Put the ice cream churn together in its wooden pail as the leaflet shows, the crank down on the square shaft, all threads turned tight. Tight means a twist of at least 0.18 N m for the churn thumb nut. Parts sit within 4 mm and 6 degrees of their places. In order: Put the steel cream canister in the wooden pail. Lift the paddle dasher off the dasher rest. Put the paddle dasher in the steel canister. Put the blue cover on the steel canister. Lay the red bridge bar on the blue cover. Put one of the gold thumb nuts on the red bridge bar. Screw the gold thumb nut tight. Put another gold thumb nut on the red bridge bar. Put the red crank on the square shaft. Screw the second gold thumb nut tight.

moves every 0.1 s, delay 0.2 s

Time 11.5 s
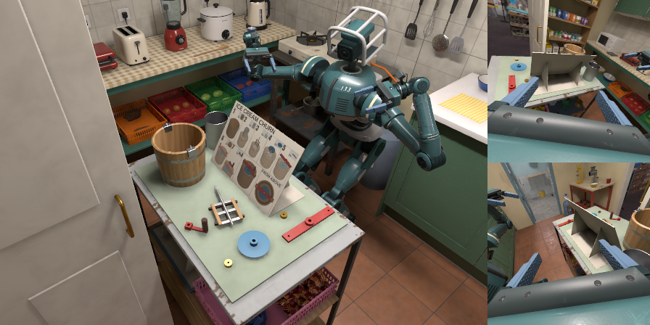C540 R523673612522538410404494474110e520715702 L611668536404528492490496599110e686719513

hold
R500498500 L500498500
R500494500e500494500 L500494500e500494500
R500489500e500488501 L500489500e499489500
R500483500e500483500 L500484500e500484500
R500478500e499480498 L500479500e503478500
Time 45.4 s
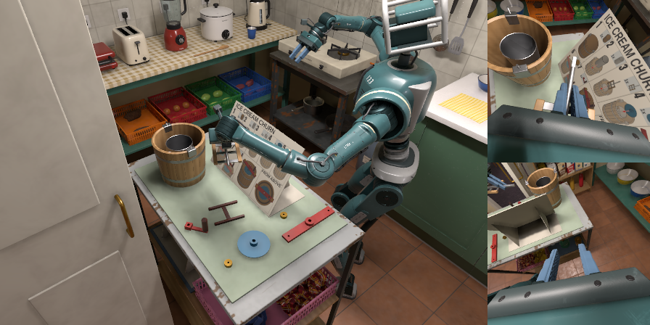C540 R558664622436570468455500590038e660643672 L482688507491573568599500513009e554672445

R495493480501482499500 L520479545500506500500
R496492480501482499500 L522480544500506500500
R496491480501482499500 L525482542500506500500
R496492480501482499500 L530483540500506500500
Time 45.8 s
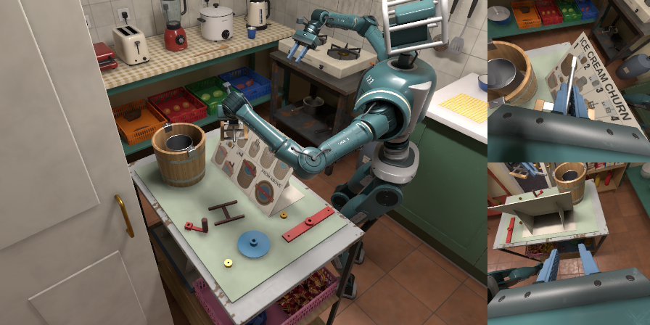C540 R555660612450572451430500571038e648642670 L491678530497573569600500503009e548671454

R495492481501482499500 L536485536500506500500
R496492481501482499500 L540487533500506500500
R496492481501482500500e475494489 L542489531500506500500
R496492482501483500500 L543489530500506500500
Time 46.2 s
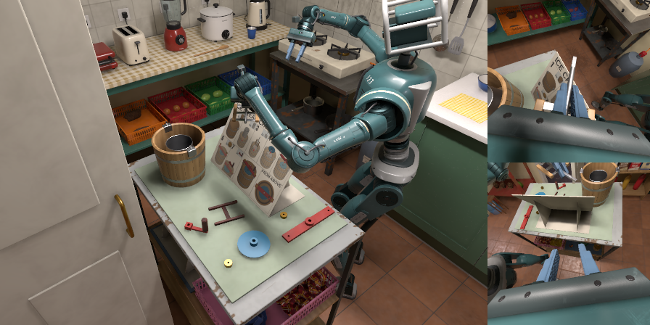C540 R554657604464573441415500552038e639641668 L504672545503573569600501496009e545671458

R497493484501486500500 L544489529501506499500
R497496488501489499500 L544490529500506499500
R498497492501492500500 L544490529500507500500
R499498495500495500500 L543489529500507500500
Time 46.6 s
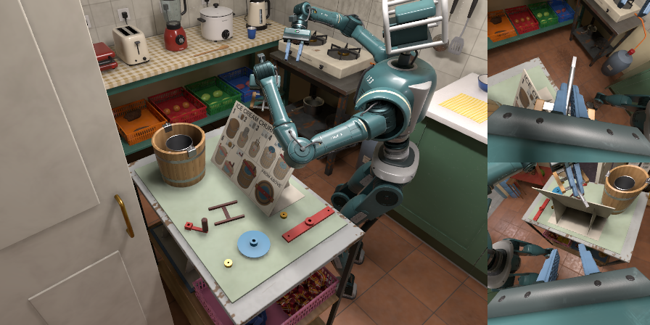C540 R552653597481574436404500529038e627639661 L526667560510572569599500486009e542670465

L538490525500505500500
R500499499 L530491520500504500500
R500499499500500500500 L520494513
L512496508500502500500
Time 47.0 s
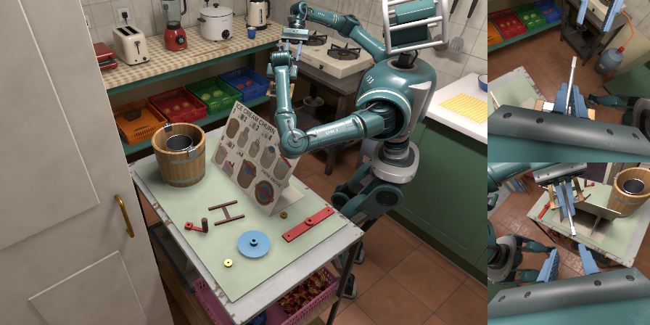C540 R552653595484574435403500524038e625639660 L542663572515572568598500478009e539668475

L506498504
L503498502
hold
hold
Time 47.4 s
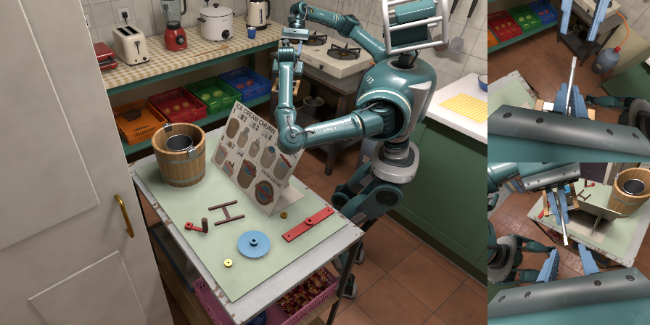C540 R552653595484574435403500524038e625638660 L546662574516572568597500476009e538668478

L500500500
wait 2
R500504497500500500497
R500507493
R501512488500501500496
R501516485500501500491
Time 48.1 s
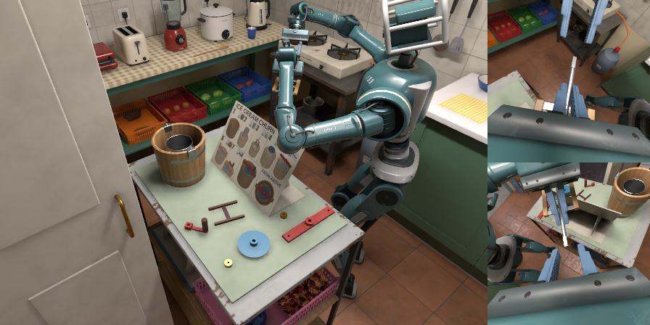C540 R552654594484574435403500524035e625639660 L546661574516572568597500476009e538668478

R500515486500501500500
R498512488
R498508492
R499505496
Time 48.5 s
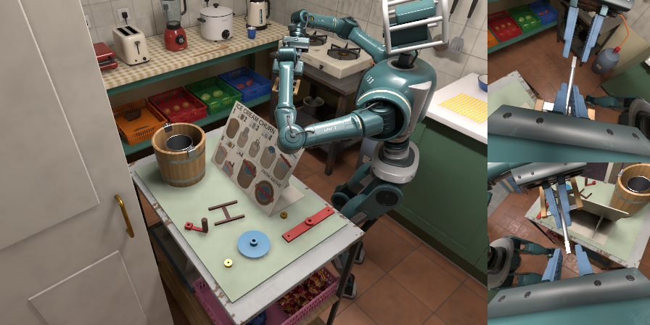C540 R552660588483574435403500525026e624641660 L546661574516572568597500476009e538668478

R500503498
hold
R500500500
R500499500500500500474
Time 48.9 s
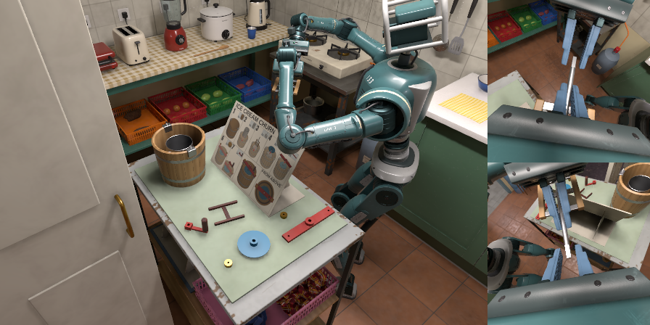C540 R551662586483574435403500525026e623642660 L546661574516572568597500476009e538668478

hold
R500500500
hold
hold
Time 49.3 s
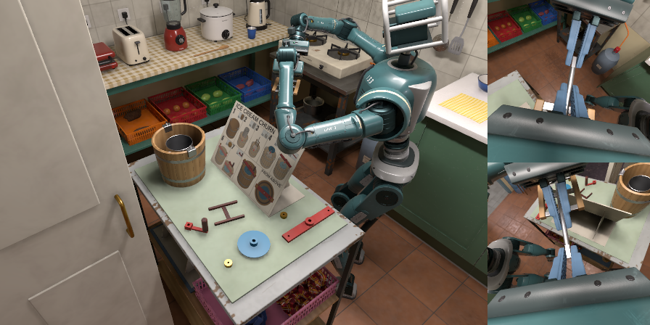C540 R551662586483574435403500525008e623642660 L546661574516572568597500476009e538668478

hold
hold
hold
L500500500500500500520
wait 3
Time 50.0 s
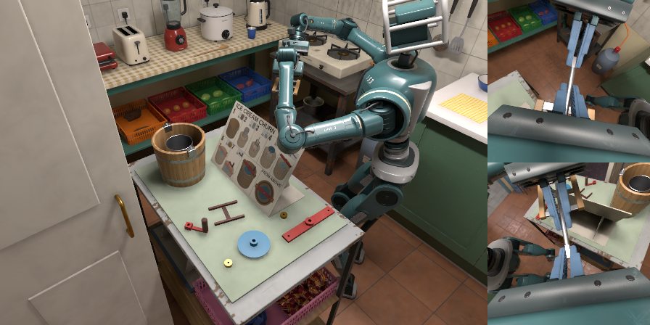C540 R551662587483575435403500525007e623642660 L546661574516572568597500476014e538668478

hold
hold
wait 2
L501495500
L500490499
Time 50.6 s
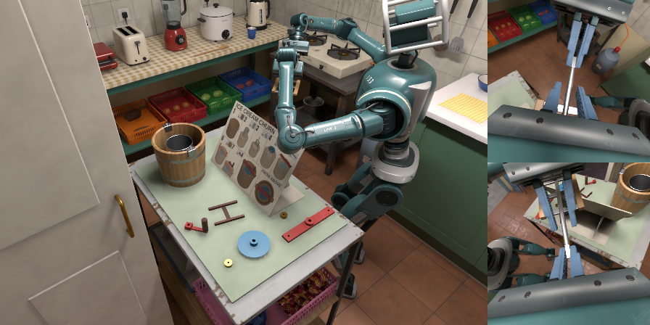C540 R551662586483575436403500525007e622641659 L546662574516572568597500476029e538668478

L499483499
R500499500 L498477498500498500507
R499498503500500502500 L495473495500494500500
R497498505501499504500 L492473491500490500512
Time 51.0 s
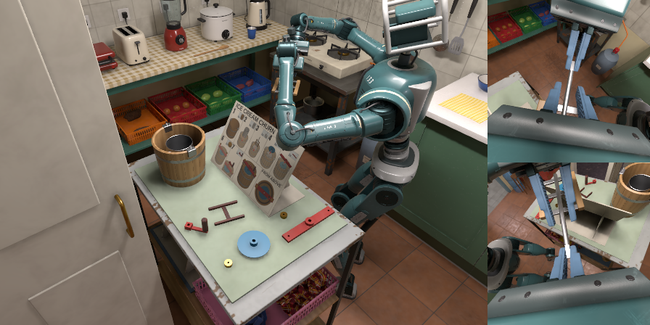C540 R551662586483575436403500525007e622641659 L546656574516572568597500477030e537665479

R494497509501498508500 L487477486501486500500
R491497514502497511500 L484482484502484500511
R488499518504496514500 L483488483501483500500
R487500520506495516500 L483493482501482500509
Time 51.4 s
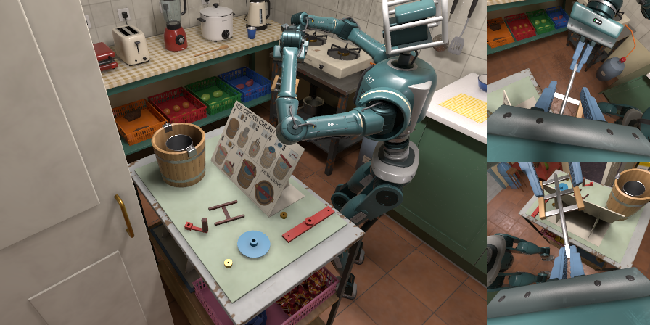C540 R549661590478575437403491523007e623642660 L541645569504571570600500494051e537658477

R487500521507495517500 L483500481501482500500
R487500521507496516500e510503506 L482505481501482500500
R488499521508496515500e510499505 L482509481501481500500
R487498522509496515500e508499504 L483512481501481501500
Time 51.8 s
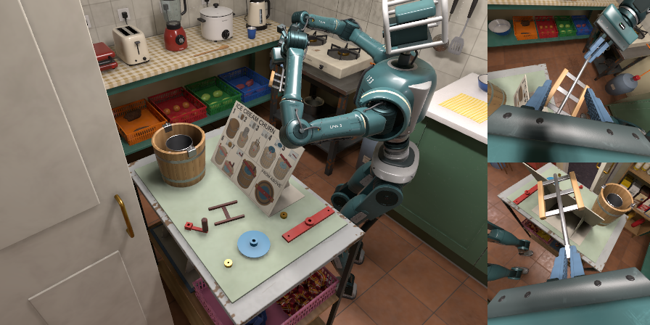C540 R543661599465574443407466514007e626644662 L533643561485570570598500521064e539656469

R487496521510496514500e506500503 L484515481501482501500
R487494521511496514500e504500502 L483517481501482500503
R488492521512495513500 L483518480501482500500
R488491522512496512500 L483518480501482501500
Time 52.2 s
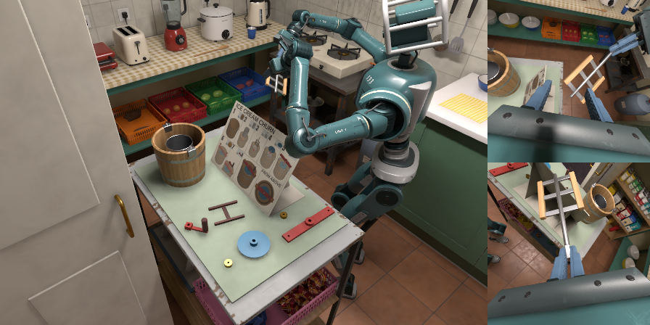C540 R537660609451573453417444498007e630643664 L525649551463568563586500551066e544658458

R488491522512496512500 L483518479501482501500
R488490521513496511500 L483518479501482501500
R488490521514496510500 L484517479501482501500
R488490521515496509500 L484514479500482501500
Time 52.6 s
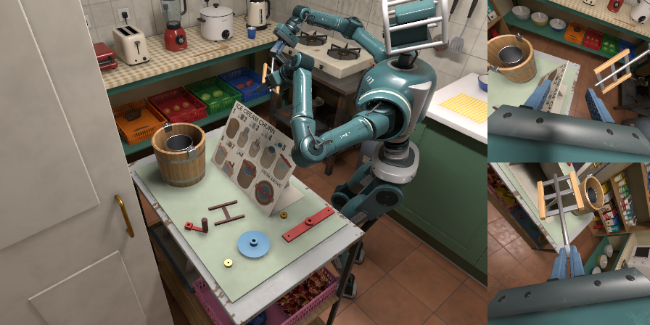C540 R532656619441572464429432480007e631642664 L517658542446566552569500572067e549661450

R488490521515496509500 L486511481500483501500
R488489522515496508500 L488509484500486501500
R489488522515497507500 L491506488500490500500
R489488521516497506500 L494503492500494500500
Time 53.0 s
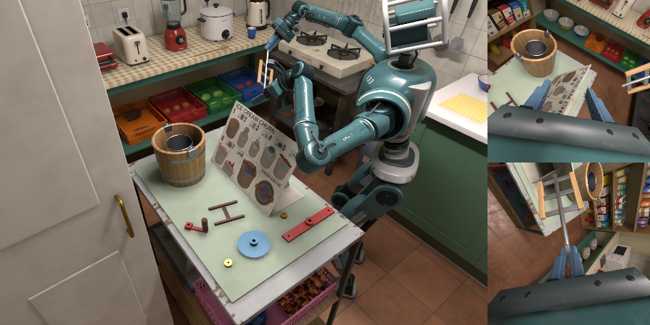C540 R527653627434571476439431462007e630640663 L512662534434565539551500586067e550662448

R489489521517496504500 L498501497500497500500
R490489521517496503500
R490489521517497503500
R489489521517497503500 L500500500
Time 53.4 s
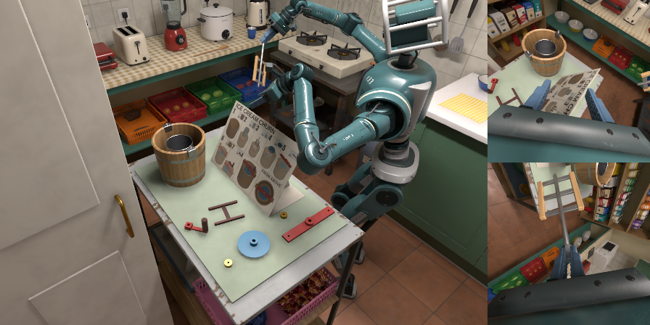C540 R521647638430571492447441438007e628636661 L510664532432565533544500590067e551662447

R490488521517497501500
R490489521517497500500
R490490521517497499500
R490491521517497498500
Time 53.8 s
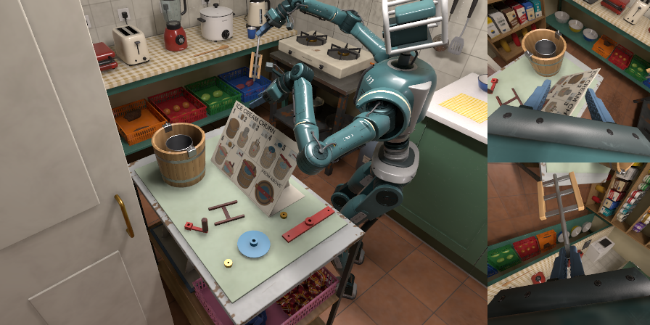C540 R517643646429570506451457424007e625633659 L510664532432565533544500590067e551662447

R490491521517497497500
R491490521517497497500
R492492519515497497500
R493494516513497496500
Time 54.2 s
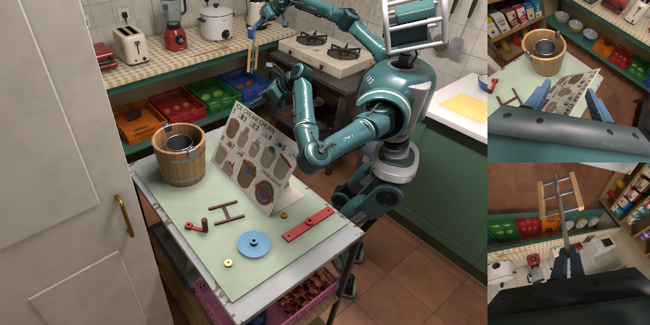C540 R512639657431569523455484412007e620629653 L510664532432565533544500590067e551662447

R495495512510498497500
R497496507506499499500
hold
hold
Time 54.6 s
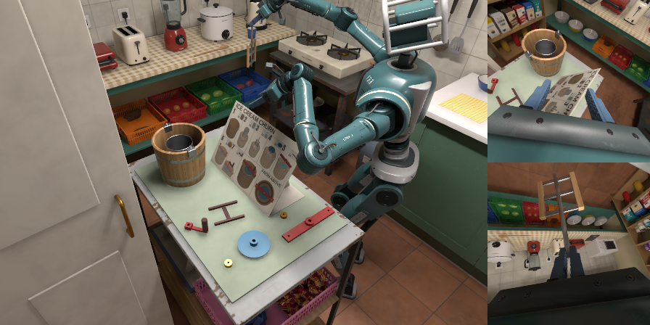C540 R510637663433568531458500409007e617627649 L510664532432565533544500590067e551662447

hold
B501499502
B502496508
B505493517
B507489527
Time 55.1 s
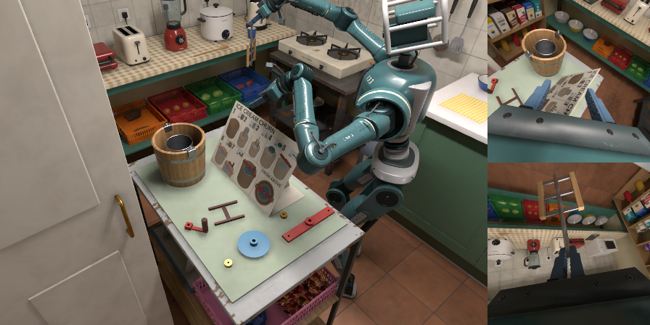C540 R510636663433568531458500409007e616627650 L510664531431565533544500590067e551662447

B510485536
B512482544
B515479551
B517476558
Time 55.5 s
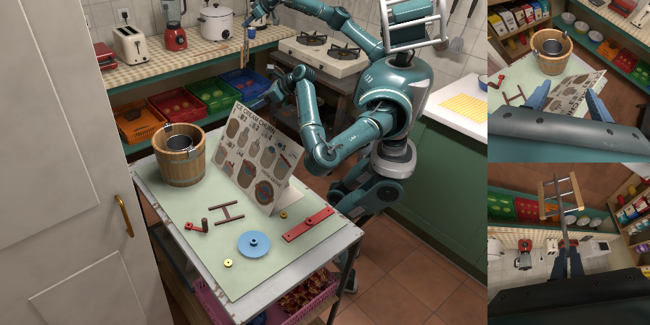C540 R500636657431568526465500406007e607627652 L510664526429565528536500593067e558662445

R499500500501500500500 B519474564
B520472569
B521470573
B522469576
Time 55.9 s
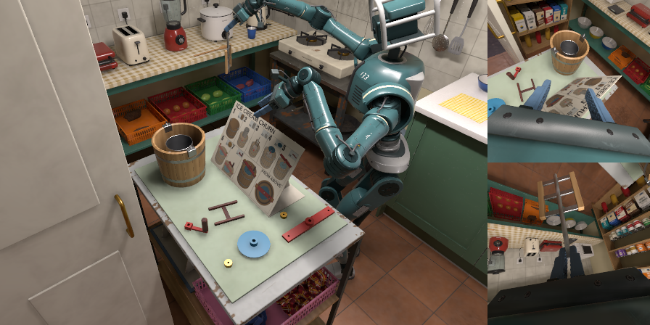C540 R479637641428568514482500402007e585627655 L512664514425565515520500598067e573662443

B524469579
B524468580
B524468580
B523468579
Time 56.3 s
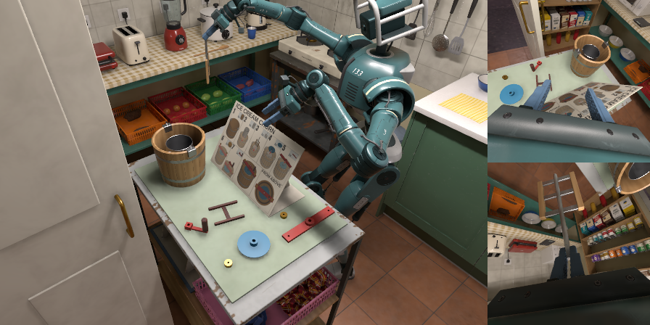C540 R453636611426567495508501400007e549627652 L518663497424565495493500600067e599662445

R501499501 B523469577
B522470574
B520472570
B519474565
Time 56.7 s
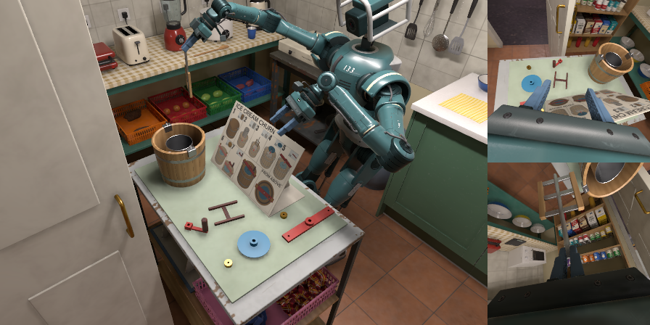C540 R439637583429567479529501404007e528627644 L527664486427565479472500596067e614662450

R501499500500500500500 B517476559
B515479552
B512482544
B510485536
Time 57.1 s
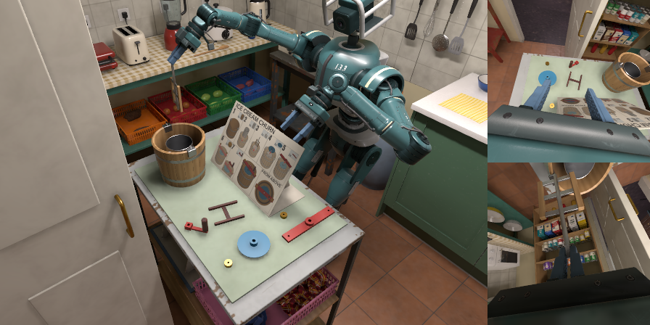C540 R431637554435568465547501412007e506627632 L537664476433565465454500589067e630662459

B508488528
R501499500 B505492519
B503496510
hold
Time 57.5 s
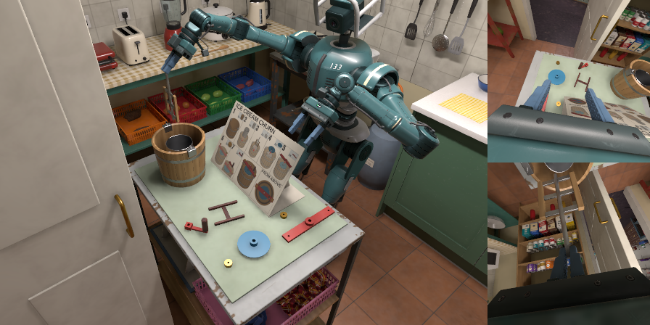C540 R430637537439568458557501418007e494627622 L543664471437565457444500583067e637662465

hold
hold
hold
R501505497
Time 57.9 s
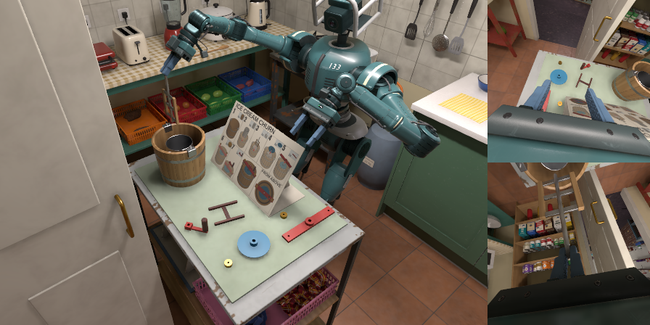C540 R430637534440568457559501419007e493627621 L545664471438565456442500582067e639662466

R502511494
R503520491500499500500
R504527490
R503531492500499499500
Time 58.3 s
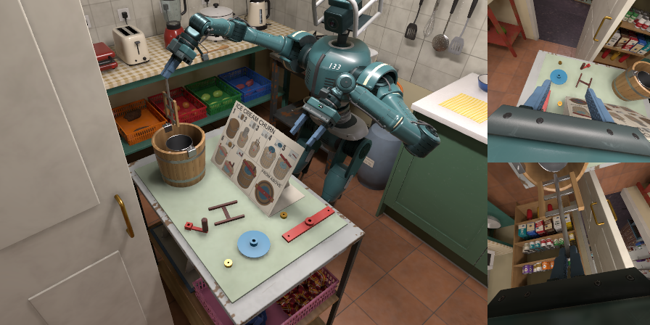C540 R430640532440567457559501419007e493628621 L545664471438565456442500582067e639662466

R503528494
R502521497
R501513499
R500507500
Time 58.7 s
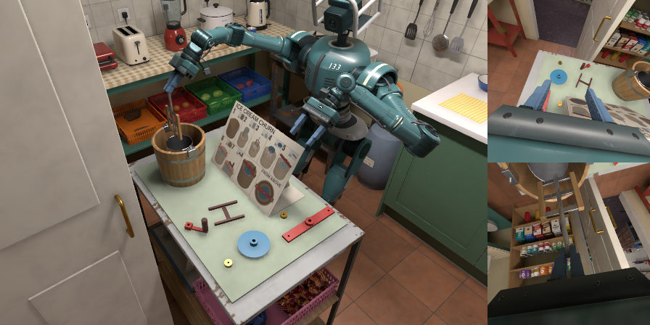C540 R432653529441568456560500420007e490633621 L544664471438565456442500582067e639662466

R500504500
hold
hold
R501500501
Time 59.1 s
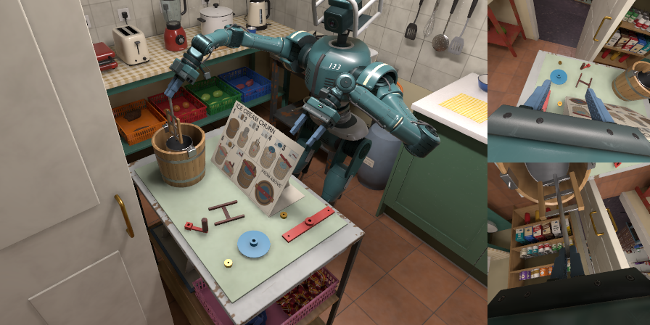C540 R431656529441568456560500420007e490635622 L545664471438565456442500582067e639662466

hold
R500500500
hold
hold
hold
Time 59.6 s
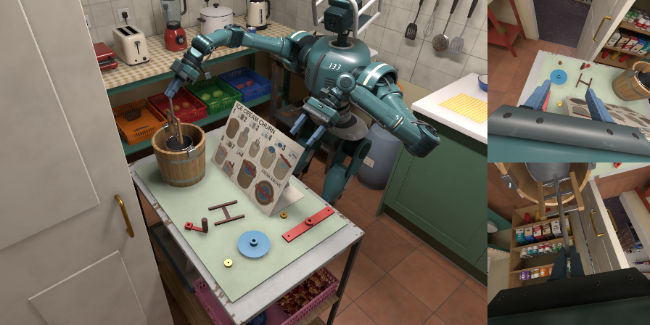C540 R431656529441568456560500420007e490635622 L545664471438565456442500582067e639662466

R501501502
R501503503500501500500
R500506506500502500500
R501511507501502499500
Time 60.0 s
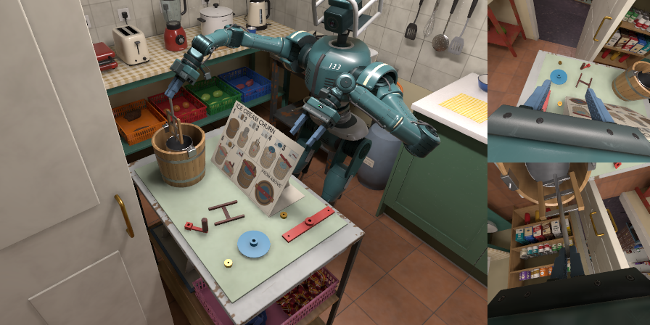C540 R432657530441568456560500420007e489635623 L545664471438565456442500582067e639662466

R501518507501502499500
R501525506
R501532504500501500500
R500537502
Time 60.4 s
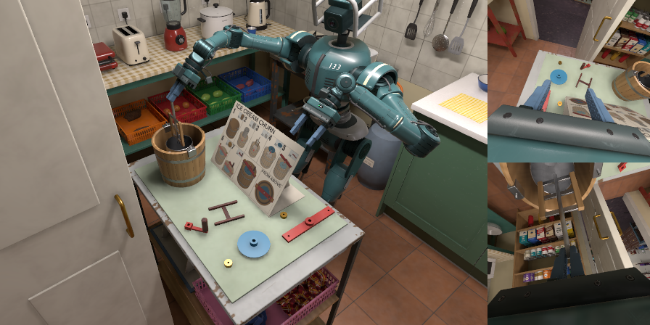C540 R432663532441569459557500418007e489637625 L545664471438565456442500582067e639662466

R501539501
R501539501
R500535501
R501530500
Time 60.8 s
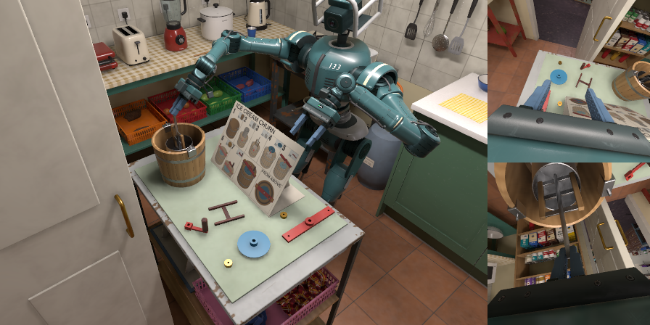C540 R432680533440569459557500418007e487643628 L545664471438565456442500582067e639662466

R501521500
R501513500
R500507501
R500504501
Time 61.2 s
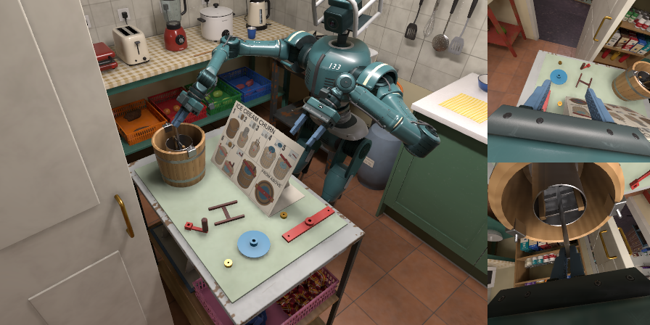C540 R432692533440569459557500418007e486650628 L545664471438565456442500582067e639662466

R500502500
hold
hold
hold
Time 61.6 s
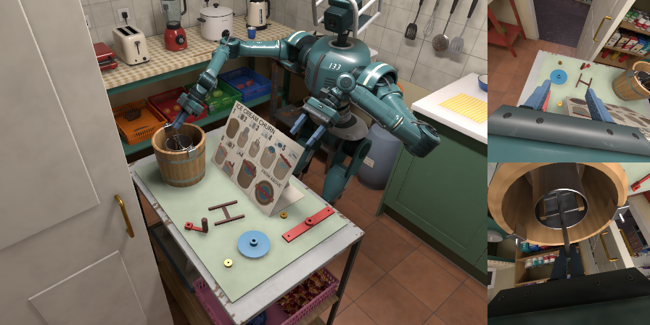C540 R432693533440569459557500418007e486650628 L545664471438565456442500582067e639662466

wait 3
R501500500
R502501501499500501500
R502503501
R501504501
R501504501500500501500
R501505500
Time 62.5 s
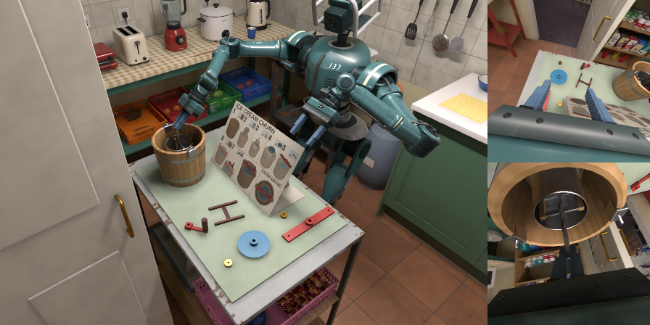C540 R433694533440568458557500418007e486651629 L545664471438565456442500582067e639662466

R500505500
R500505500
R500505500
R500504500
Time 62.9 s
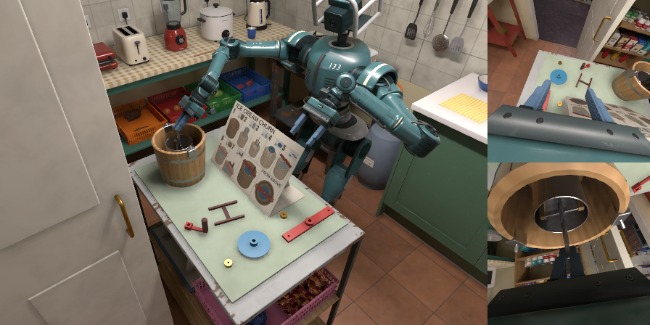C540 R433696533439568458557500418007e486652629 L545664471438565456442500582067e639662466

R500502500
hold
hold
R500500500
hold
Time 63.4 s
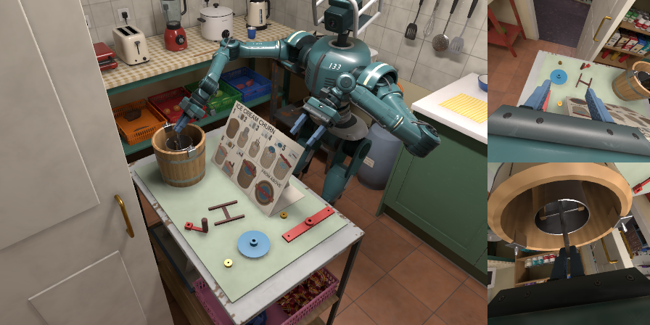C540 R433697533439568458557500418007e485652629 L545664471438565456442500582067e639662466

hold
hold
R500500500500500500521
hold
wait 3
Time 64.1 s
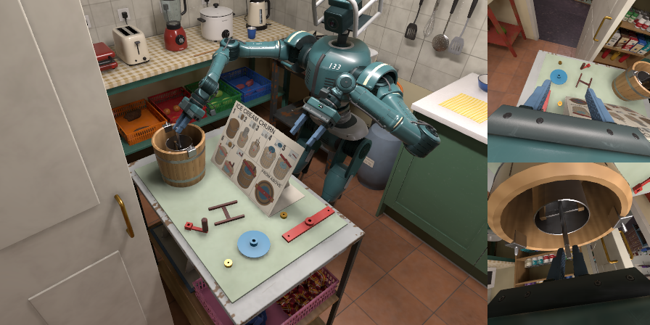C540 R433697533439568458557501418024e485652629 L545664471438565456442500582067e639662466

hold
hold
hold
hold
